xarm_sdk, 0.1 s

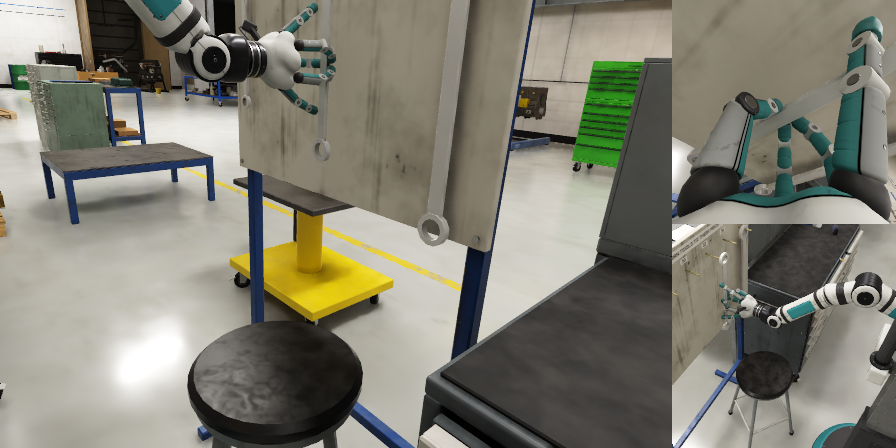R -24 897 1222, 0 100 0, 100 0 0, 21, tips 0 -17 146, 100 -33 140, 9 17 145, -11 16 146, -91 -29 145. Camera 680 305 1212, -70 64 -33, 66 75 4
arm.set_servo_cartesian([-23.7, 897.1, 1222.0, -155.1, -89.8, 65.3])
arm.set_gripper_position(113)
arm.move_thumb(0.0, -16.8, 145.9)
arm.move_index(99.8, -32.6, 140.0)
arm.move_middle(8.9, 17.0, 145.1)
arm.move_ring(-10.9, 16.4, 145.7)
arm.move_little(-90.6, -29.3, 144.7)

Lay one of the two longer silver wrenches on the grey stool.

arm.set_servo_cartesian([-24.1, 875.6, 1223.8, -105.8, -90.0, 15.9])
arm.set_gripper_position(33)
arm.move_thumb(0.0, 4.6, 132.3)
arm.move_index(99.6, -32.5, 140.5)
arm.move_middle(4.9, -2.1, 135.1)
arm.move_ring(-3.8, -1.5, 134.7)
arm.move_little(-89.6, -29.3, 144.7)
